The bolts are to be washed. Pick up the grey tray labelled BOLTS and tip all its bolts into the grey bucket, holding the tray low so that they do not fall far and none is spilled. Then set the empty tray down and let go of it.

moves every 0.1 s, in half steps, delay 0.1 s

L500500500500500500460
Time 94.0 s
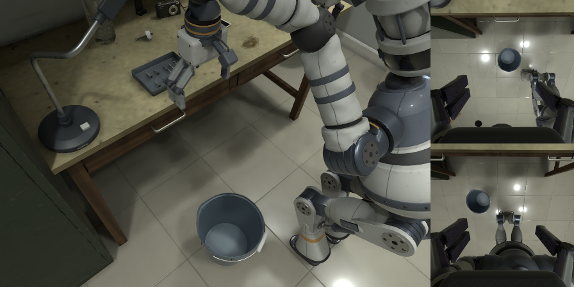C554 R570620425500600500576500565120e625595448 L497620369500600500576500565120e554594389

R508504506 L495506522501500502460
R521508519 L490514556505500503460
R534514531 L483522591508500506500
R544518539 L480524609511500509460
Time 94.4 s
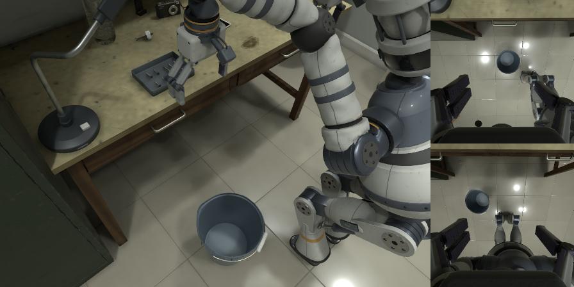C554 R573621427500600500576500565120e626595450 L496622375499600502576500566109e554595390

R548520541 L478528616512500511460e512528539
R553520544 L477528619513500512460e511530538
R553522547 L477530619513500512460e510530533
R554522546 L477532619515500511479e508528528
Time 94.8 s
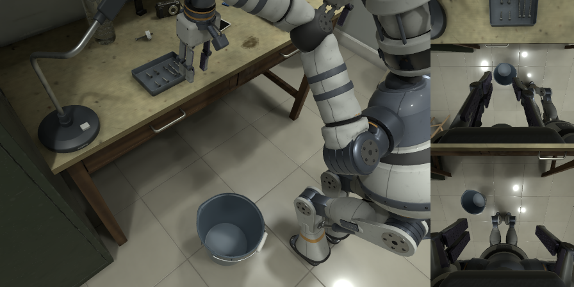C554 R582625435499600500576501565120e635596462 L492627397492599508575500566028e556600397

R554522546 L477534619515500511500e505528527
R552520545 L475536619515500511500
R549520542 L476536617515500511500
R544518539 L476540617515500511500
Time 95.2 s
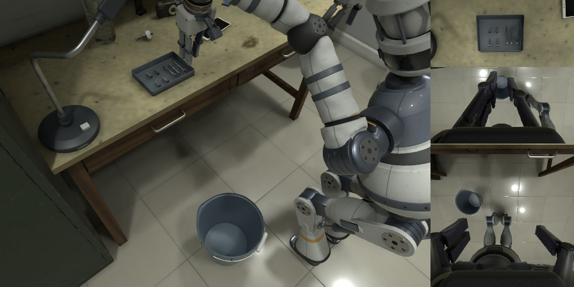C554 R592629444499600500576501565120e645600472 L487634420486598516575500566020e556605402

R538514533 L476542617513500512500
R530512527 L475546616514500514500
R520508517 L475552610516500513500
R509504508 L474558603516500513500e487548519
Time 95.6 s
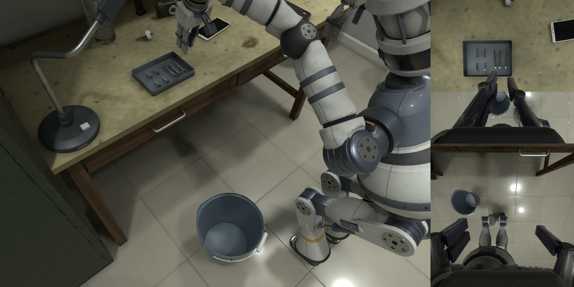C554 R599632450499600500576501565120e653603477 L483642442479595523575501566020e554611405

L477562585515500511500
L481560561512500511500
R500500500 L487544534
L494522515
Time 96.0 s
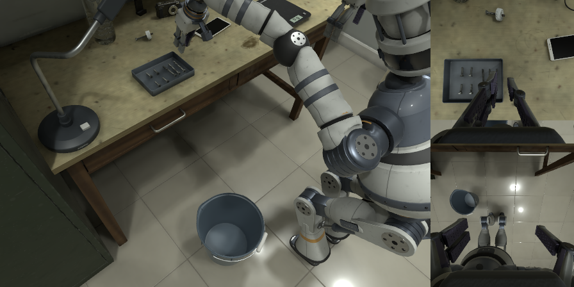C554 R600632450500600500576500565120e654604478 L479654456473591530575500566020e552619408

hold
L500498500503500500500
hold
hold
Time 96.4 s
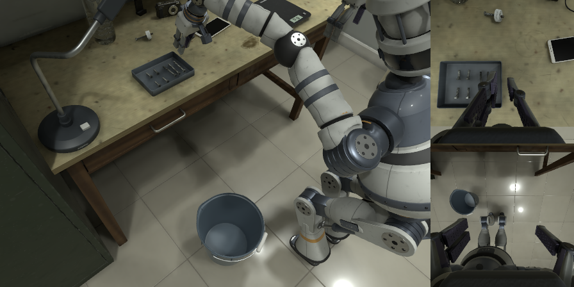C554 R600632450500600500576500565120e654604478 L479655457473591532575500566020e552621409

L495522510500498500500
L491544518500496500500
L490552519
L493542514
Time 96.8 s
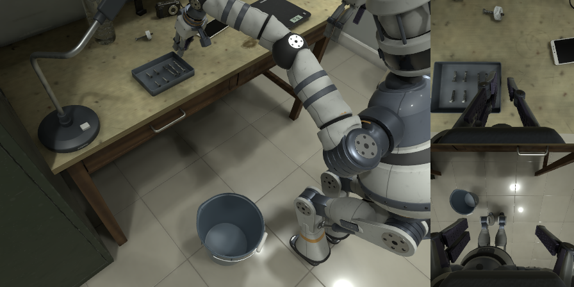C554 R600632450500600500576500565120e654604478 L478660459472591531574499567020e552623409

L500532513
L504530515
L502526514
L499522508
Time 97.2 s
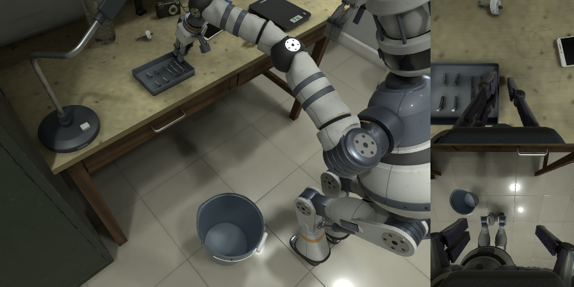C554 R600632450500600500576500565120e654604478 L478667462472591531574499567020e551626410

L498514504
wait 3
L500500500500500500480
hold
hold
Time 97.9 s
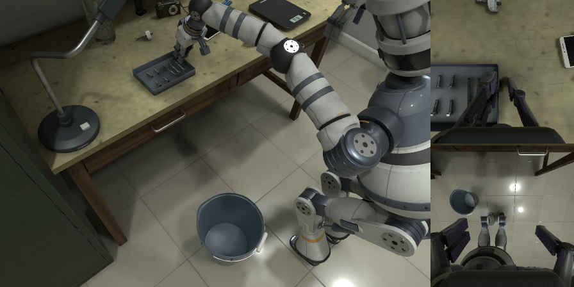C554 R600632450500600500576500565120e654604478 L478669463472591531574500567020e551628411

hold
hold
hold
hold
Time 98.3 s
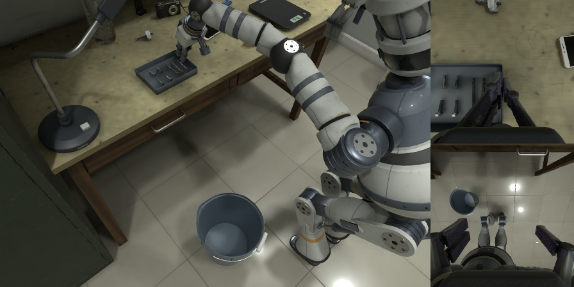C554 R600632450500600500576500565120e654604478 L478669463472591531574500567002e551628411

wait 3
L498474494500494500500
L497452487500486500500
L494442474498474501500
L492452465498466501500
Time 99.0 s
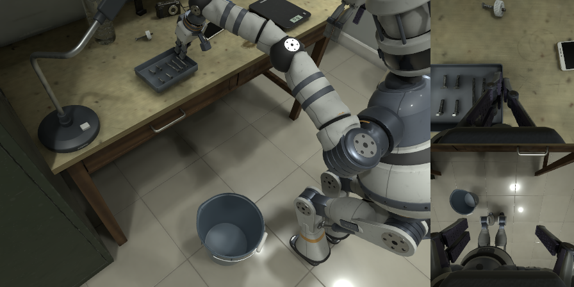C554 R600632450500600500576500565120e654604478 L477663461470591530570499571002e551626410

L488466458500462500500e514494504
L485476455500460500500
L486488452498458501500
L484492450498458501500
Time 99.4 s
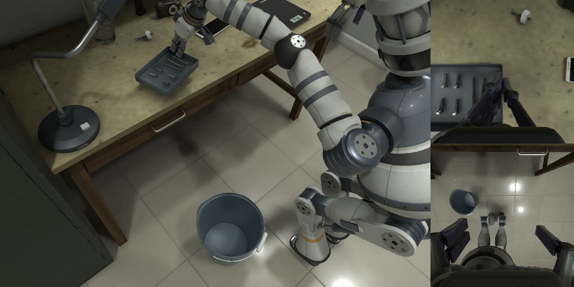C554 R600632450500600500576500565120e654604478 L475657453464591522550499587002e553624410

L486494446498458501500
L485496445497458500500
L483498443497458500500
L484500440499458498500
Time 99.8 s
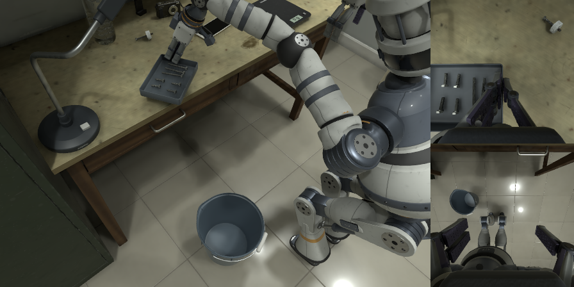C554 R600632450500600500576500565120e654604478 L472656443459591510523500597002e555623411

L484500438500458500500
L485500436498458501500
L484500435498458501500
L486500434497460500500
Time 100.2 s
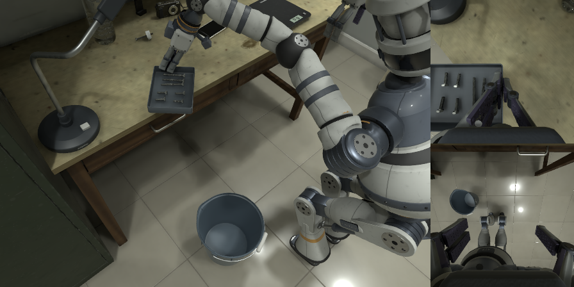C554 R600632450500600500576500565120e654604478 L469656431458591499495499600002e554624411

L486500431499460498500e482510494
L486500428499458498500
L486500425500458500500
L488498424498458501500
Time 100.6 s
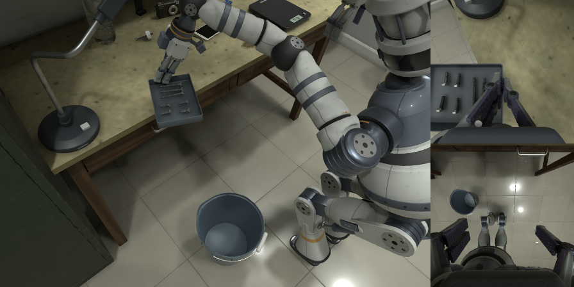C554 R600632450500600500576500565120e654604478 L466656418460591487468499595002e552625410

L491498424497458500500
L491500421497458500500
L492500420499458498500
L494500419500460500500
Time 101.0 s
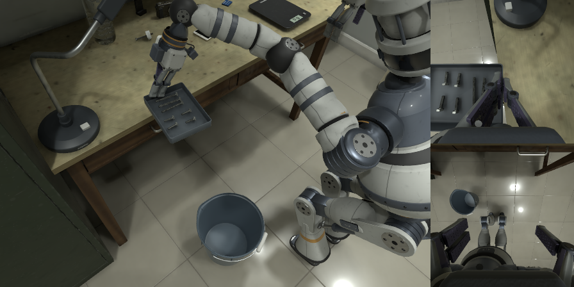C554 R600632450500600500576500565120e654604478 L464656403465591476443500582002e548625408

L496498417499458498500e475508482
L498500418499458498500
L500500416499458498500
L500500416499460498500
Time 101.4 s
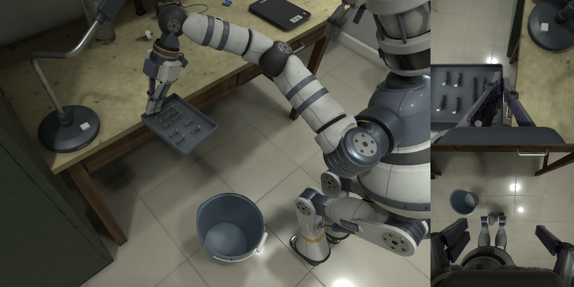C554 R600632450500600500576500565120e654603478 L463656387473591468422500563002e543626405

L502500428500466500500
L503500442498474501500
L503500466498484501500
L501498486
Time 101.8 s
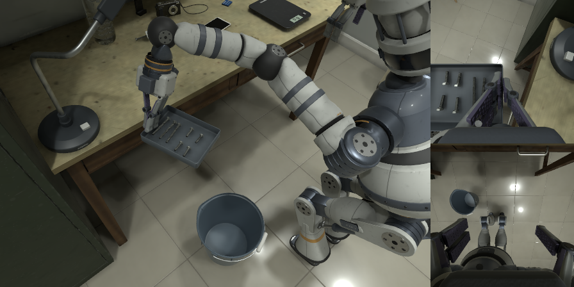C554 R600632450500600500576500565120e654603478 L463657374480591463411499546002e539626401

L500498497499498498500
hold
hold
R500506500e500506500 L500506500e503488497
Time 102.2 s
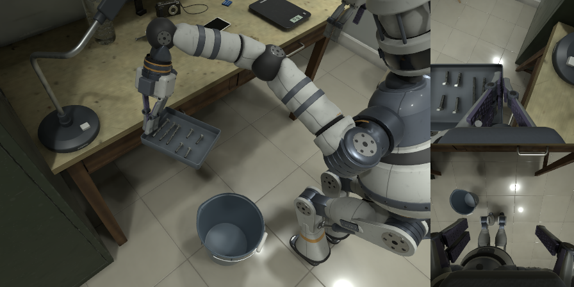C554 R600632450500600500576500565120e654603478 L463656373481591462410500544002e538626401

R498520501e498520501 L500520500499500498500e512468492
R498536501499500498500e497536505 L500536503e515460484
R500544503e496544508 L500542503e514466480
R500540500500500500500e498540507 L500538503e512474477
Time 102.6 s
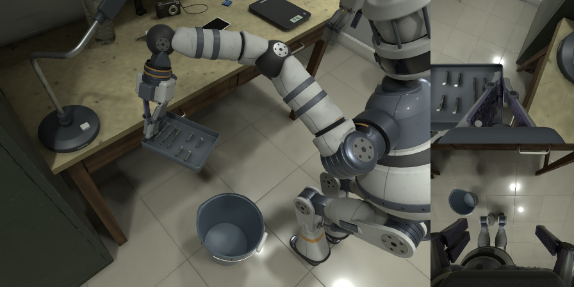C554 R600637450500600499576500565120e654607479 L463662373482590461410501544002e540621399

R502526499e500526503 L501522502e509472474
R503508497501500502500 Le505474475
R502500499
L501498502502500499500
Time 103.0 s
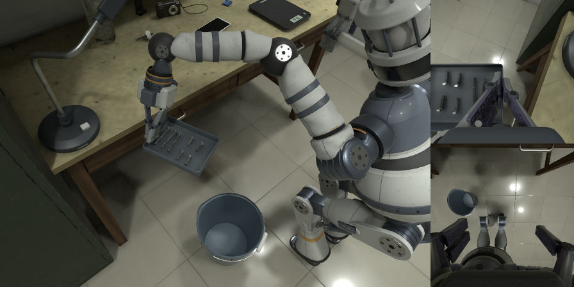C554 R600641450500600500576500565120e654612479 L463666373481590461410500544002e542617395

hold
hold
L517538504504502505500
L533578508505504509500
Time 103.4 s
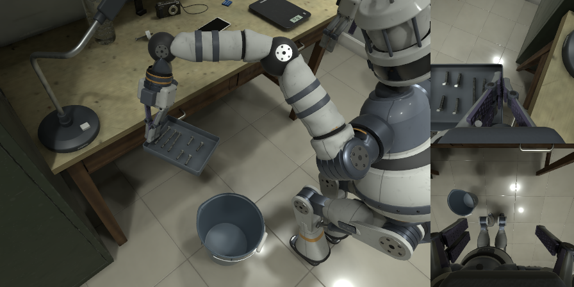C554 R600641450500600500576500565120e654612479 L463666373481591462410500544002e542616394

L547604512506504513500
L550606513506504513500
L550606513508504512500
L551608514508504512500e538516533
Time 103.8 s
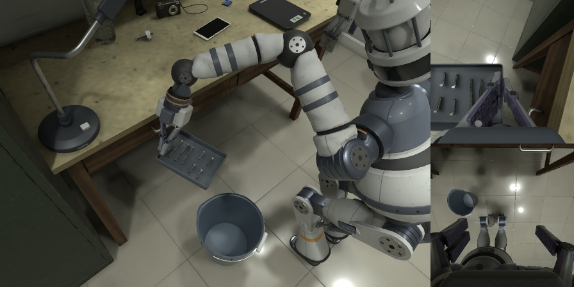C554 R600641450500600500576500565120e654612479 L471685375472590467412489546002e551616402

L551608514508504512500e530516527
L552608511509504514500e520512517
L550608510509504514500
L552608509510506515500
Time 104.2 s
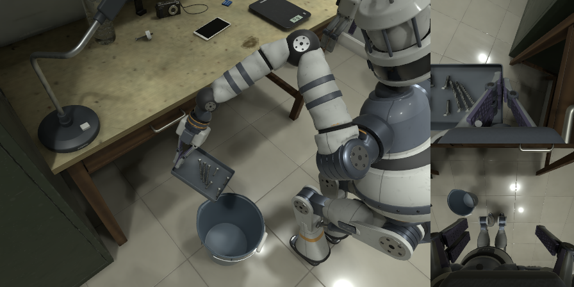C554 R600641450500600500576500565120e654612479 L481706378462588473415478548002e558619407

L552608509510506515500
L556608508510506515500e387480407
L554606512513506515500e370514403
L554606514516508518500
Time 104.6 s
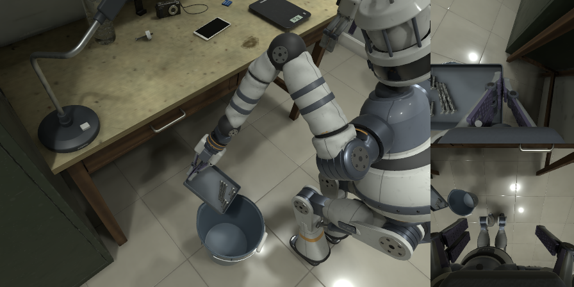C554 R600641450499600500576500565120e654612479 L491727379450584479420465550002e547616399

L550606515518510521500
L549604511521512524500
L542590509523512527500
L536572506526514528500
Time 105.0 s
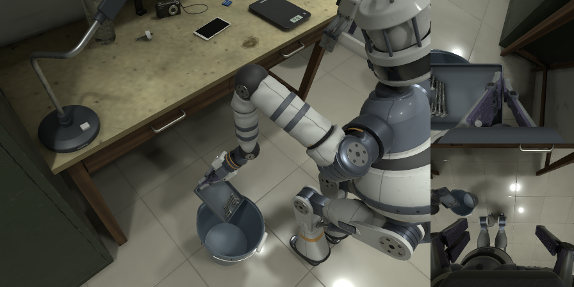C554 R600641450499600500576500565120e654612479 L500747381436576492431448550002e528633391

L530556501526514528500
L526548496526514528500
L526542494526514531500
L528542490527514529500
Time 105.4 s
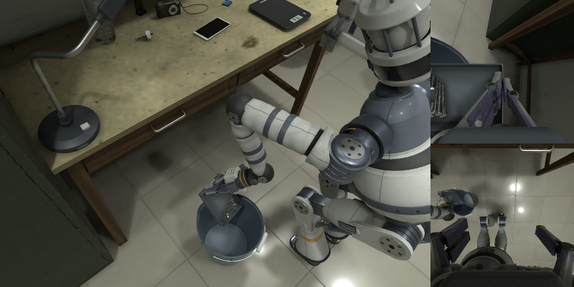C554 R600641450500600500576500565120e654612479 L506757381422562509447427544002e524658392

L531542484527512529500e533634490
L531542481529512528500
L534540479529512528500
L535538473529512528500e554618462
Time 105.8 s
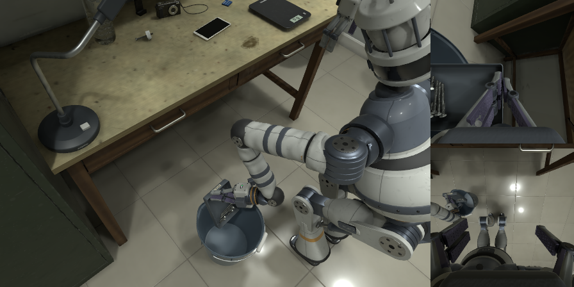C554 R600641450500600500576500565120e654612479 L511765379413542526467411532002e530684390

L536534465528510526500e589610488
L537530463528510526500e627606511
L538522465529510525500e646598508
L540514464530508527500e639586485
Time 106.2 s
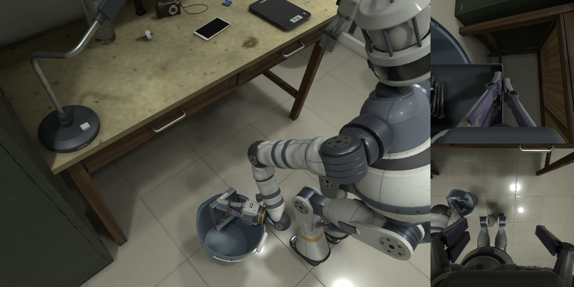C554 R600641450500600500576500565120e654612479 L518771372410519539487402516002e545706387

L540506458532504525500e625572462
L541498455533502524500e609560447
L541490452533502524500e600548436
L542482451533504524500e590538429
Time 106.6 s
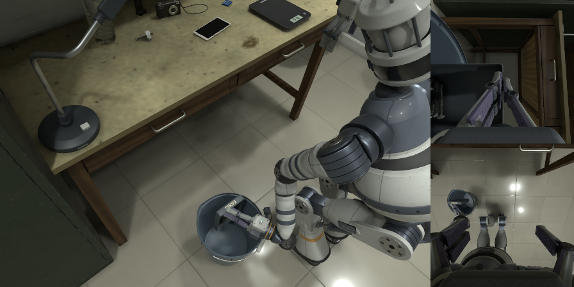C554 R600641450500600500576500565120e654612479 L526772364410494544505400495002e570720380

L541478449533504524500e581530426
L540474448533502524500e572524421
L538470449533502524500e563516420
L537468451533502524500e554510415
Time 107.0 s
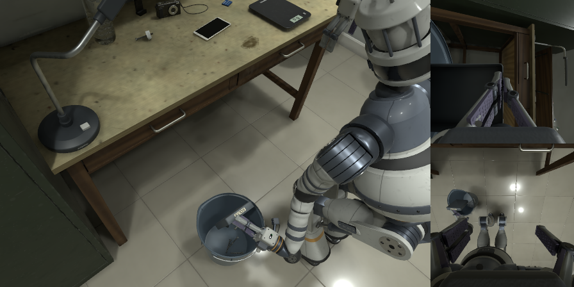C554 R600641450500600500576500565120e654612479 L533767354415470542521406474002e585727366

L532472457530502519500e541506421
L527480467524500516500e528502431
L516490481515500508500e515500459
hold
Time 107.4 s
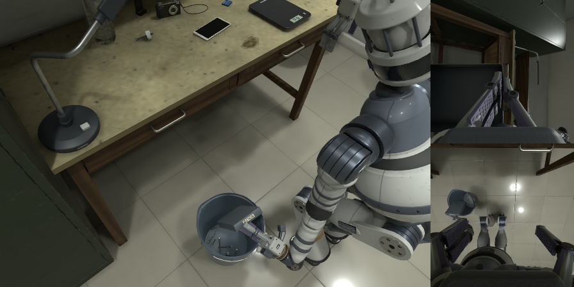C554 R600641450500600500576500565120e654612479 L539762347420452536532415458002e594728352

hold
L500500500
hold
hold
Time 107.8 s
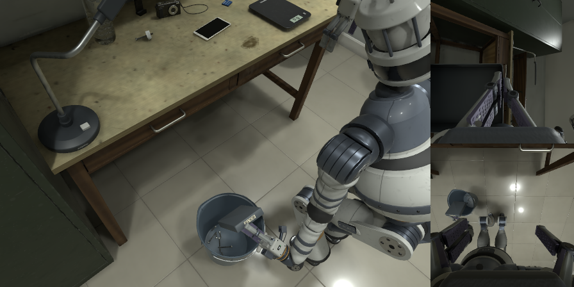C554 R600641450500600500576500565120e654612479 L539762346420451535532416456002e595728350

L464494525496504501500
L428488551491510502500
L403482569488514505500
L402480570487514503500
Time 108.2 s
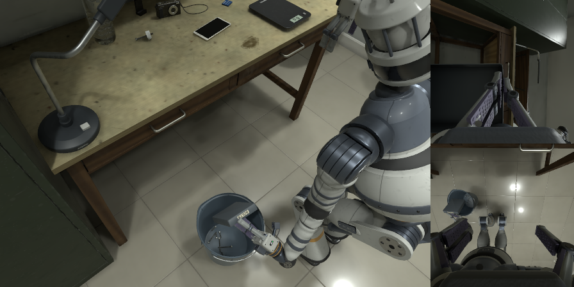C554 R600641450500600500576500565120e654612479 L531760352423451540532415458002e593728353

L402478570487514500500e471498537
L401476568485514497500e474498535
L401472568483514496500e473496533
L402468564484512493500e470494533
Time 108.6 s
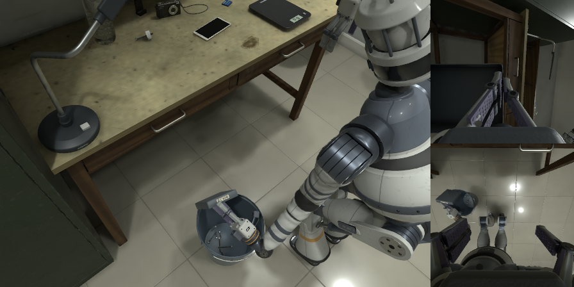C554 R600641450500600500576500565120e654612479 L512756365428455552528412463002e586728360

L403464561482512491500e473492533
L403458559480512488500e475494532
L405450555477512485500
L408442549475512482500
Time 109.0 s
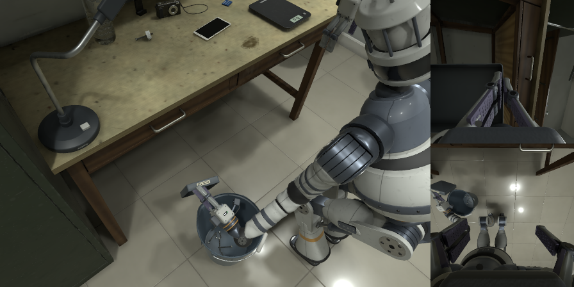C554 R600641450500600500576500565120e654612479 L493749377431466564520406472002e580727365

L422436537471508478500
L433428523468504480500e486490527
L453434506470498486500e446462582
L477454501480498488500e423442610
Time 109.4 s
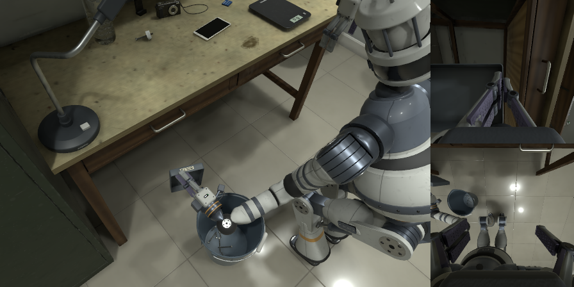C554 R600641450500600500576500565120e654612479 L479736384431489572507401491002e577725371

L495474504486500486500e437444593
L497476505487500488500e453454559
L496464498480500488500e453452550
L498450494471498488500e448440557
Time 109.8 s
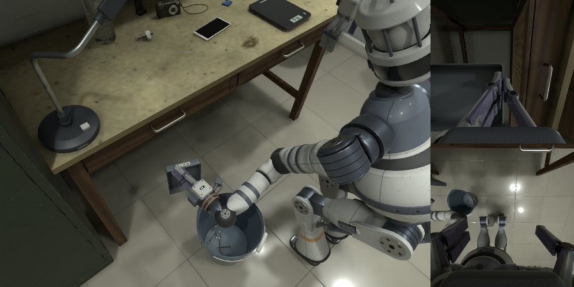C554 R600641450500600500576500565120e654612479 L477730384430502571499400502002e566716387

L502438490463498487500e452436554
L502432490461500488500e459440545
L505430490461500491500e466442537
L504430492459500492500e467440536
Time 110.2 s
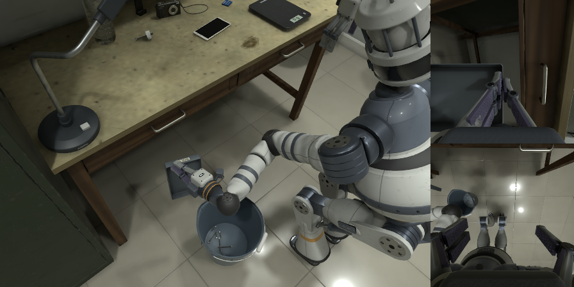C554 R600641450500600500576500565120e654612479 L478718382430525567490404526002e557704397

L505426493458502494500e467436533
L505424493458502494500e468434530
L505422493459504492500e468430527
L503422495459504492500e469426526
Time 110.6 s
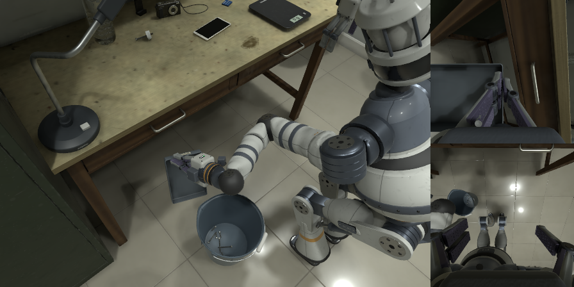C554 R600641450500600500576500565120e654612479 L479705380432546557486415551002e552692404

L500418494460506490500e470422523
L500414494460506490500e473414520
L498412494460506487500e477410517
L495410497462504483500e482404516
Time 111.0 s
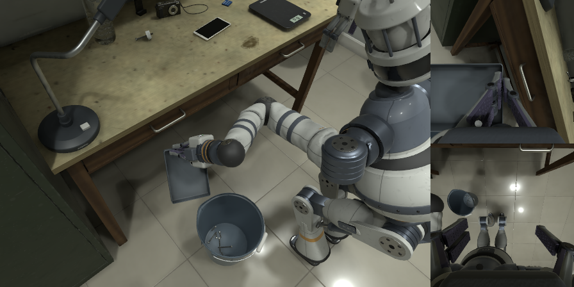C554 R600641450500600500576500565120e654612479 L479689379437564545482433572002e546678408

L494412502462506480500e490402513
L495416512463508481500e499404511
L494418526463514484500e514406514
L493426545464518486500e526414515
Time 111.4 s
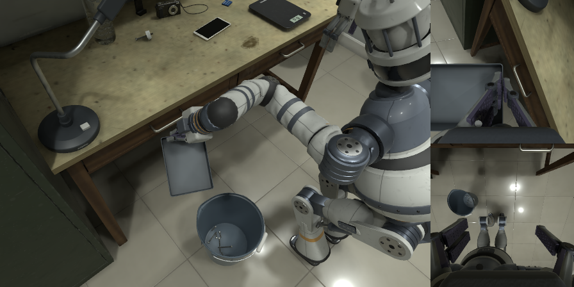C554 R600641450500600500576500565120e654612479 L478673380448581529478455586002e544659411

L494436560468522487500e537422516
L495450572474524491500e537438513
L498464562482520497500e529460510
L498482535492512499500e514482504
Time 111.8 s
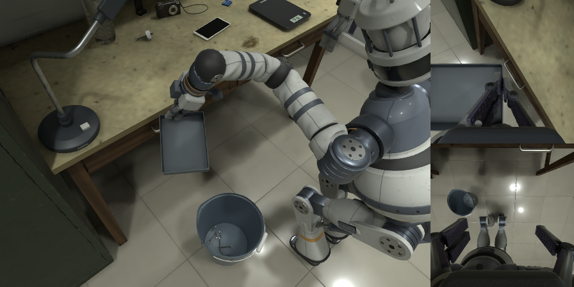C554 R600641450500600500576500565120e654612479 L477661391459589518489475596002e549644413

L501496510e504498502
hold
hold
L500490537493512498500
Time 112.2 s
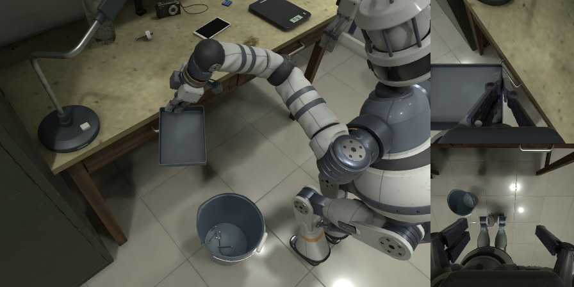C554 R600641450500600500576500565120e654612479 L477660394460590518492477597002e551642414

L500482571486524499500
L500480602484536500500
L501484609487540503500
L502490614490542503500e505502506
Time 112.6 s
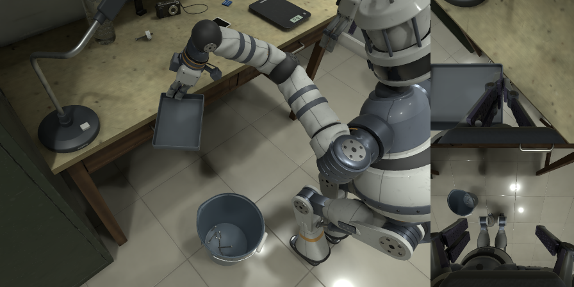C554 R600641450500600500576500565120e654612479 L477657407463591517508485599002e553641414

L503492615491542505500e501506502
L502498614494542505500
L501502612497542505500
L502506611497544505500
